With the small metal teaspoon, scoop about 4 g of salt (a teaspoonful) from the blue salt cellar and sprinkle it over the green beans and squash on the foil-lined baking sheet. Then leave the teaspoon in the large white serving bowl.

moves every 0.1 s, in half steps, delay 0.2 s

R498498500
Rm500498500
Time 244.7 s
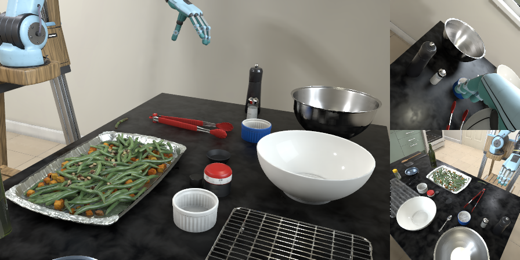C522 R500548563500600500593500463096t515488623i521606624m504606625r487607622l472604602e392448588

Ri498500500m500481499r500489501l500498501
Ri496500500m500456485r500458494l502476507
Ri495500500m502444462r502436467l506446496
Rm502458456r503448447l507438468
Ri498500500m502482468r502476456l504462454
Rm501496486l502488462
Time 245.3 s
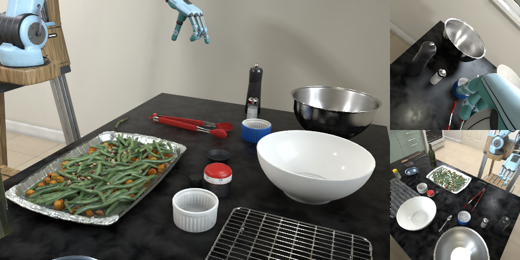C522 R500548563500600500593500463073t515488623i516605624m505548592r489543592l477551598e392448588

Rm500499494l500500484
Ri499500500m500500496r500501495l501500494
R512504485498498500500t500503501i500496501m500500497
R533514461496498499500t500507501i500493501
R557526430494496500500t500510501i500490501
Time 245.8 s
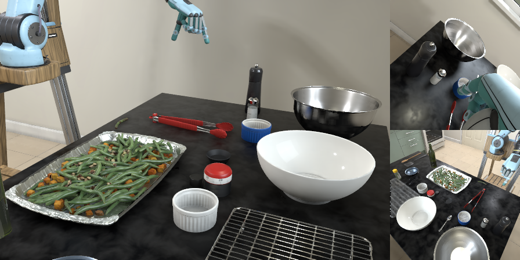C522 R500548563500600500593500463071t515488623i515604624m506544575r490540567l479539560e392448588

R577534406492494500500t500511500i500490500
R591540391491492502500t500509499i500490496
R598544380489492501500t500509495i500490491
R604546376490492499500t500511488
R605548370490492499500t500505493i500496492
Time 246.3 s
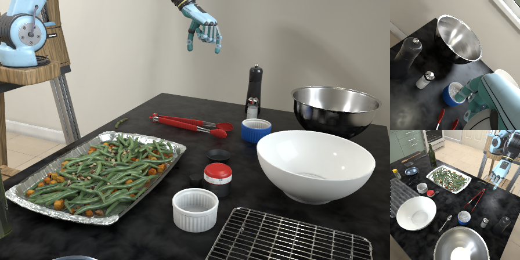C522 R515555545499600494594499467046t515504623i515586621m506544575r490540566l479539559e411452578

R605550370490492499500t500502495i500496493
R605554370488492499500t500503494e612566415
R605558372488490499500t500508496i500495500m500500499r500500499e608576414
R604562374488490499500t500501498i500500499r500500499e604584413
R602568375488490499500t500500498r500499500e599592410
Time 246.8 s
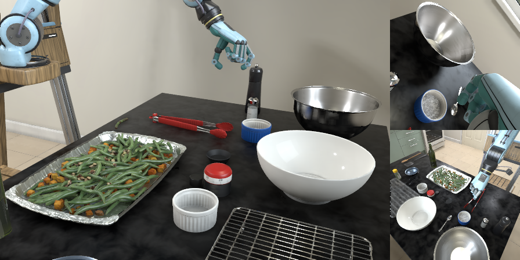C522 R536566519498599486596498473033t516513611i515580611m506544574r490540566l479539559e434464561

R599578378488492499500r500500501e593602410
R593588385488492499500m500500501
R587598394490492499500
R575602408492494500500
R560602426494496499500r500500499
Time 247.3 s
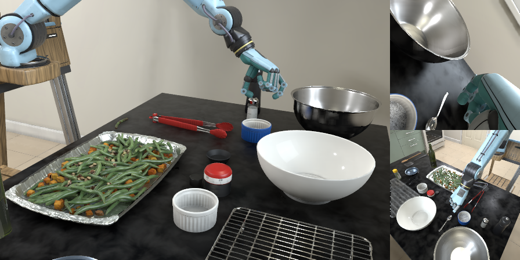C522 R555582494498598478598497479033t516514609i516580610m506544574r490540567l479539559e453485543

R544594447
R529580468
R515560483
R506536493
hold
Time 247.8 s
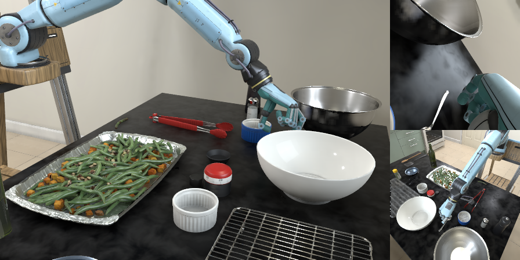C522 R564600483499597476598496481033t516514609i516580610m506544575r490540566l479539559e462503533

hold
hold
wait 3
R497494503
hold
hold
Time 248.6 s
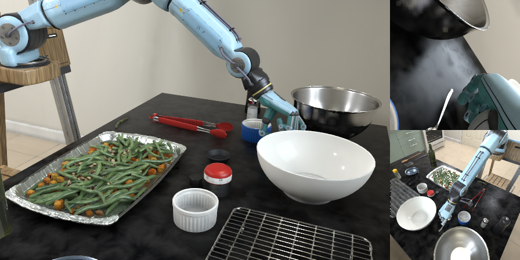C522 R565602483499597476598496481033t516514609i516580610m506544575r490540566l479539559e462505533

hold
hold
R500508500500496500500
R502520499500492500500
R505536497502490500500
R506544500502488500500
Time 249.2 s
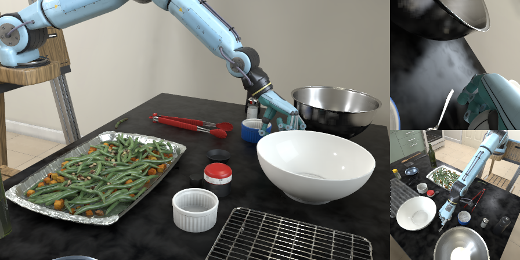C522 R565603483500597476598496482033t516514609i516580610m506544575r490540566l479539559e462505532

R504542499502488500500
R502534500502490499500
R500520500
hold
R500502500500498500500
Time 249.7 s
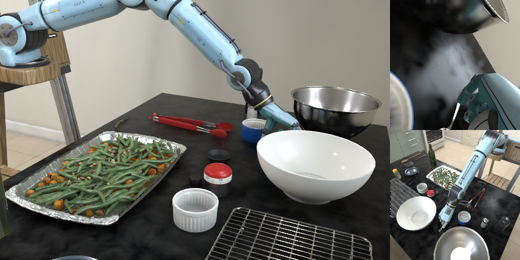C522 R566611483501597477599496489033t516514609i516580610m506544575r490540566l479539559e463510525

hold
hold
R498498501
R491498502500502500500
R480498505500506500500
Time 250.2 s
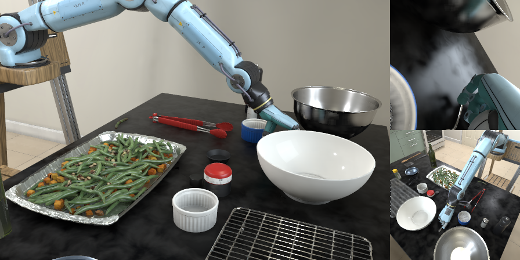C522 R566612483501597477599496490034t515513609i516580610m506544575r490540566l479539559e463511524

R467498508500512500500
R451498512500518500500
R441498512500522500500
R436498515500526500500
R433498514500526500500
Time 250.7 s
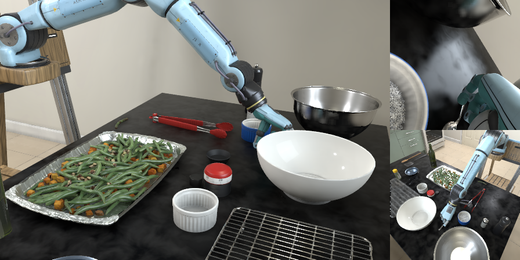C522 R559612484500597477598496482033t515514609i516580610m506544575r490540566l479539559e462505530

R432496516500526500500
R433496514500526500500t500499501
R433496514500526500500
R433496514498526500500
R434496514498524501500t500499500
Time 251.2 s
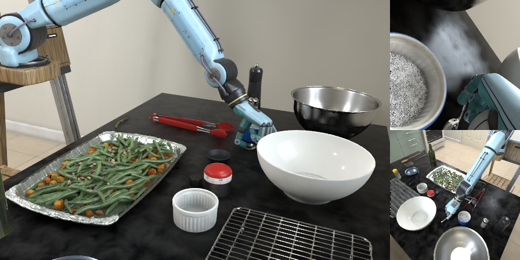C522 R546612487496598478593496465034t515513610i516580610m506544575r490540566l479539559e461498543

R441498514498522501500
R452498511500518500500
R467494508500514500500
R484486504
R495476505
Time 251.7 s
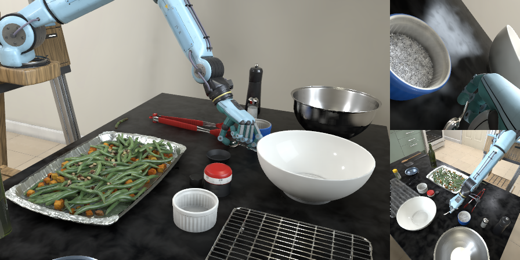C522 R535612490493597479587496451034t515513609i516580610m506544575r490540566l479539559e460495554

R500462500
R500454500t500501500
R500452502
R498460501
hold
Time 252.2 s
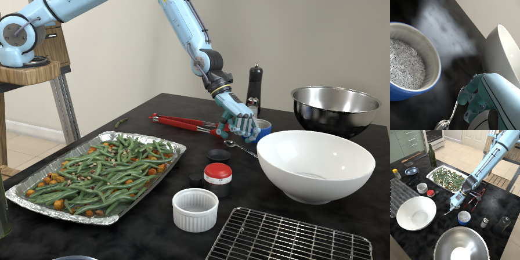C522 R535605490492597479587496450034t515513610i516580610m506544575r490540566l479539559e458492557

hold
R498494500
hold
hold
hold
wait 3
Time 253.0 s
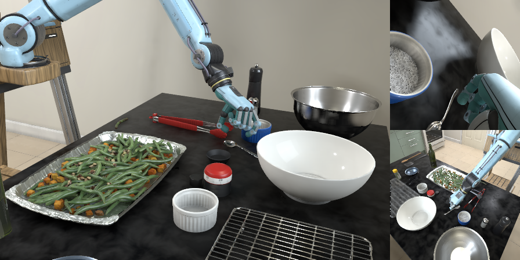C522 R535602490492597479587496450033t515514609i516580610m506544575r490540566l479539559e457491558

R503498495503484503500t501503497i501497497
R507498489504468507500t501506497i501493497
R513496483508450510500t501509497i501490498
R518494484510438511500t501510499i501489500
R521492481512430511500t501510500i501493500
R524488477514426512500t501507500i501495500
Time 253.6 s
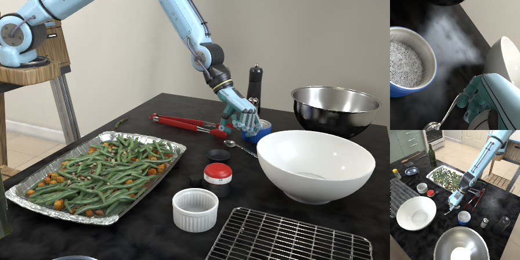C522 R536603488491598480595503470020t517522606i517570608m506544575r490540566l479539559e454486539

R525488475514424512500t500499500i500498499m500500499e456532316
R525488475514424512500t500503498i502490496m500500497r500500498l500501499
R525490475514424510500t500496500i500498500m500500499r500500501l500501500
R523494475514424512500t500501500m500500501r500500501l500500501
R520500476515424512500t500501500i499500501r500500501l500500501
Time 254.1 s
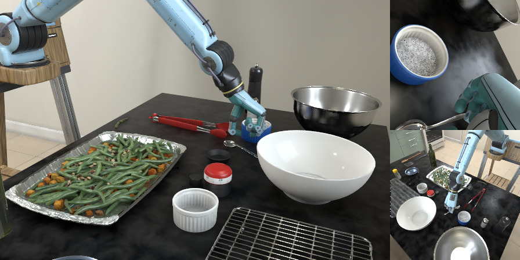C522 R542602485491598484597513522009t517528606i519561606m506544573r490540565l479539559e446492505

R518508478514426512500t501511496i501491496m500500498r500500497l500500498
R513520481514434512500t500501500i500501500m500500501r500500499l501500500
R510530486510444509500t500499501m500500501l500500501
R506538491507462506500r500500502
R502538499r500500501
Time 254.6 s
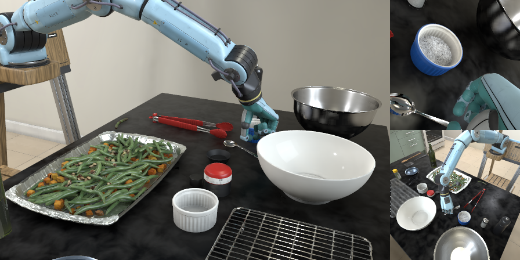C522 R545605480490599488574516566007t517531605i518562607m506544574r490540565l479539559e448514491

R500528500501492502500
hold
hold
hold
hold
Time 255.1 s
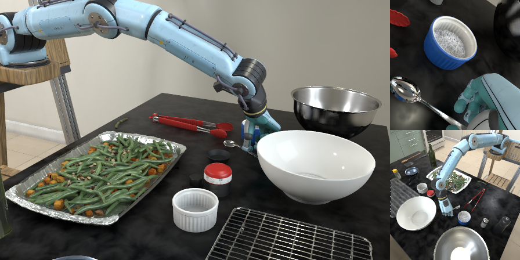C522 R546610480489599488567516572009t517530606i518564607m506544575r490540566l478539560e451522491

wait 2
R498500501
R498504500
R499508498
R499512498
R499512498
R498512500
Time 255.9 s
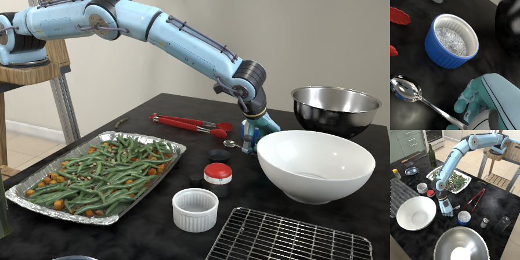C522 R546612479489599489567516572009t517530606i518564607m506544575r490540566l478539560e451524491

R500512500
R500512502
R498498501
R498496501i499501502
hold
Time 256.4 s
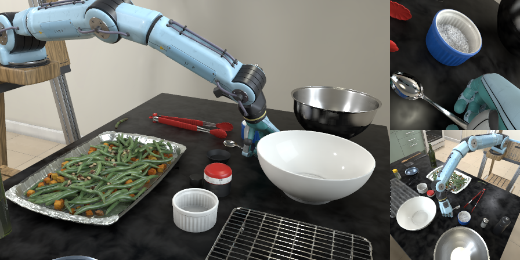C522 R546614479489599489567516572009t517530606i518563606m506544575r490540566l478539560e451525491

Ri499501502
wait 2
Ri500500501
Rt500504500i500496500
Rt500505500i500495500
Ri501495500
Rt500503500i500495500
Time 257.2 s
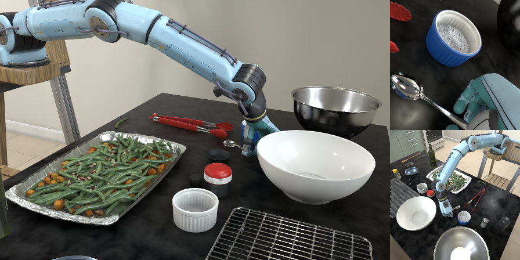C522 R546613479489599489567516572007t517531606i518562608m506544574r490540566l478539560e451525491

Ri500495500
Rt500502500i500495500
Rt500502500i501495500
Rt500503500
Rt501503498i501496498m500500499r500500499l501500499
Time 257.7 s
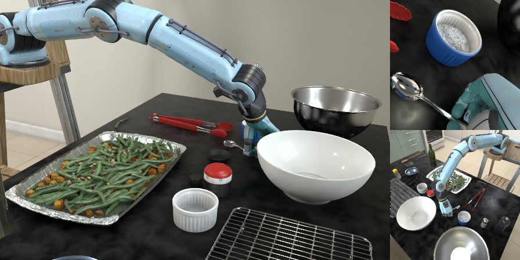C522 R546614479489599488567516572000t517536606i519554608m506544574r490540566l478539560e451525491

Rt502509493i502491493m500500497r500500497l501500497
Rt502516489i503486489
Ri503488492m500500497r500500497l501500497
R498500500t502516491i503487493m500500497r500500497l501500497
Rm500500497
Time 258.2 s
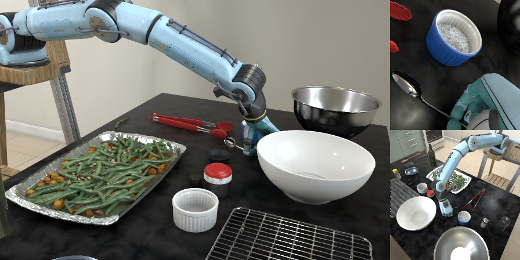C522 R546614479489599488567516572000t518537606i519551606m506544572r490540563l479539557e451525491

Rt502517490m500500497r500500497l500500498
Ri503487491m500500497r500500497l500500498
R500498502
Rt502516490m500500497r500501498l500501498
hold
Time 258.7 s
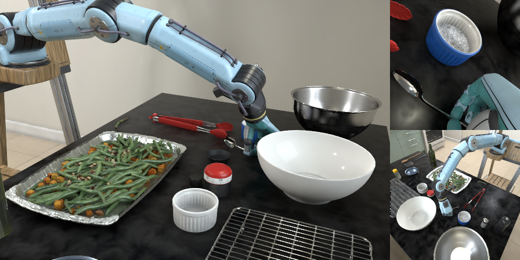C522 R546614479489599488567516572000t518538606i519551608m507544567r490540559l479539554e451525491

Rm500500497r500501498l500501498
hold
hold
R498490501m500501499r499502499l500501499
R498478501
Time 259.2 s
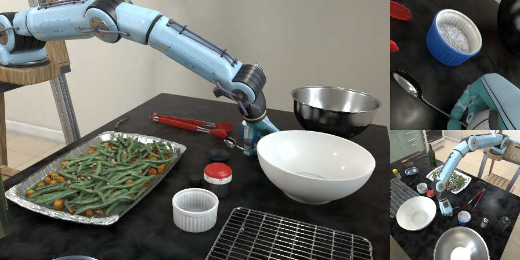C522 R546614479489599488567516572000t518538606i519551608m507544563r491541557l478541551e451525491

R498462501
R500444502
R500424506499498498500
R501408513495494495500
R499404520487480484500
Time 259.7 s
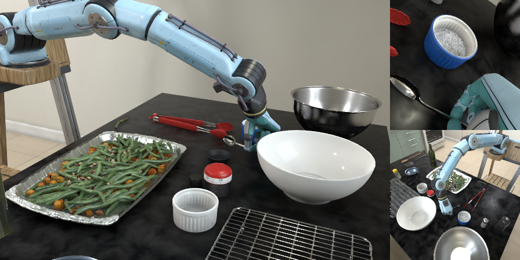C522 R546608479489599488567516572000t518538606i519551608m507545563r490542556l478542551e450520491

R497410528478466472500
R495422538470454464500
R496432548467450459500
R498442557465448458500
R500450564466448456500
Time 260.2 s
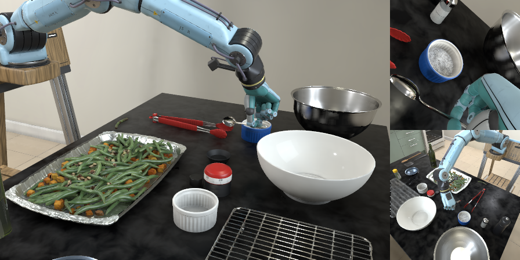C522 R547591483508597476555516582000t518538606i519551608m507545563r490542556l478542551e442501492

R499456568464446456500
R501462570464446456500
R502466573466448456500
R502472575466448456500
R504480575466448456500
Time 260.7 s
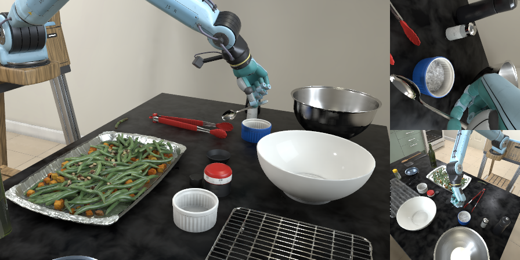C522 R549581496546580463529526592000t518538606i519551608m507545563r490542556l478542551e434489491

R504486575466448456500
R506492576465448458500
R506498576465448458500
R506504576464446456500
R506510576466446456500
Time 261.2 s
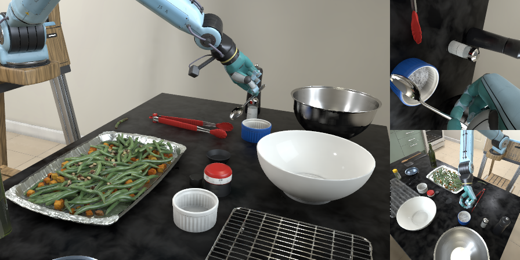C522 R551578510579553469506544590000t518538606i519551608m507545563r490542556l478542551e430489487

R509512572466448456500
R509512570467450459500
R507512562470456464500
R506508549477464469500
R502504532485476480500
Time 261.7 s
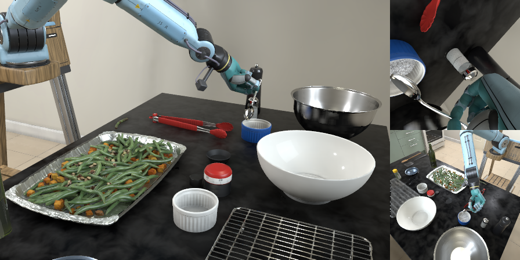C522 R554579526597522492491565575000t518538606i519551608m507545563r490542556l478542551e432499481

hold
hold
R499498504
hold
hold
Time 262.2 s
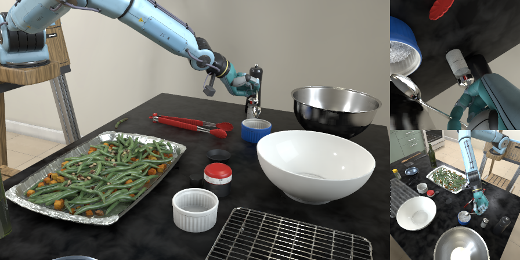C522 R555579531599511504489573568000t518538606i519551608m507545563r490542556l478542551e432504478

hold
R499510498508502502500
R499522496516502504500
R498536491523504506500
R498540491527502507500
R496540491522502503500
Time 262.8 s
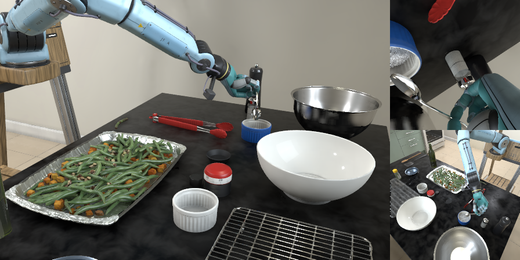C522 R555583531599512504489568572000t518538606i519551608m507545563r490542556l478542551e431511475

R497538495512500501500
R496534501498498501500
R497532505485494502500
R495530511472492503500
R495528513464492503500
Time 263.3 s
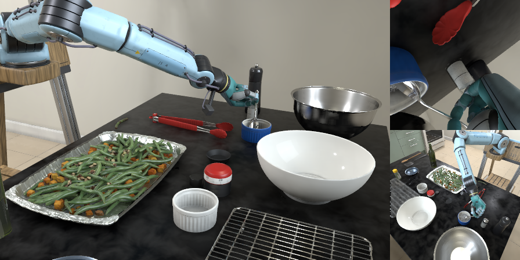C522 R555591530599514505487563576000t518538606i519551608m507545563r490542556l478542551e431522470

R492526508460492504500
R491526502458494504500
R496526493460500504500
R501522486464508505500
R507516481466514504500
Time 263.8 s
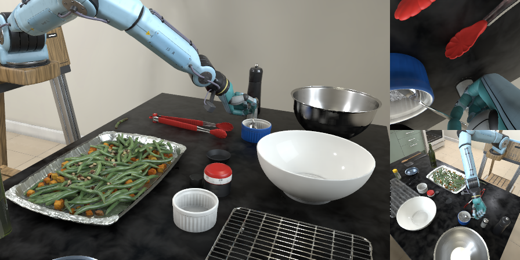C522 R554598531598519506482580556000t517538606i519551608m507545563r490542556l478542551e440505485

R509510482468516504500t503516491i504485489r500501500
R507506487464512503500
R505502497462508505500
R501502504457504506500
R500502506457502506500
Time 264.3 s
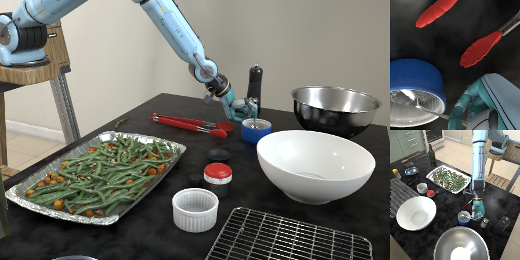C522 R555601528597522494482591537000t517539605i519550607m507545563r490543556l478542551e450490515

R500498508455502507500
R500496506455502507500
R502488509455502507500
R500484508455502505500
R500480508455500505500
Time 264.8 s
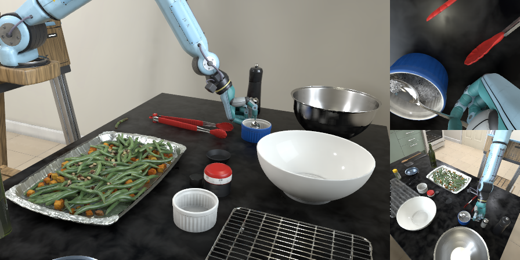C522 R555602528596524486477597509000t517539605i519550608m507545563r490543556l478542551e455487548

R498478508455500507500
R499476506455500507500
R497474503455500507500
R496472501455500505500
R497470497457500506500
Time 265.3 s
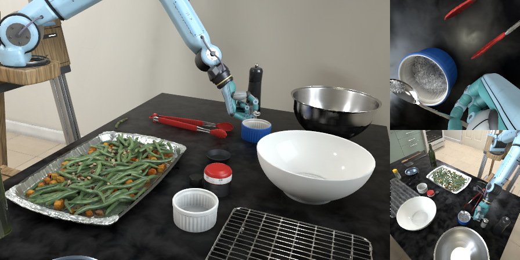C522 R556598529595523480472594479000t517539605i519550608m507545563r490543556l478542551e454492577

R497472497464500505500
R497476497470500503500
R497484497481500501500
hold
hold
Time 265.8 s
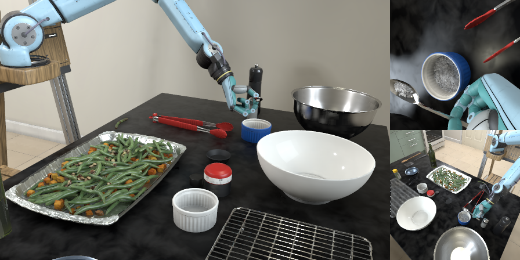C522 R555593528594521475469585458000t517539605i519550608m507545563r490543556l478542551e452500594

hold
hold
hold
hold
hold
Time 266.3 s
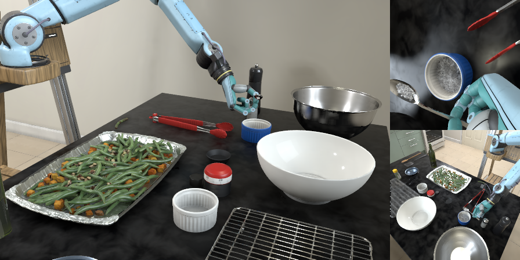C522 R555593528594521474469585456000t517539605i519550608m507545563r490543556l478542551e452501595

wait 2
R498496501508500500500
R501492504518498501500
R502486507531498500500
R504482509539496500500
R506478510544496499500
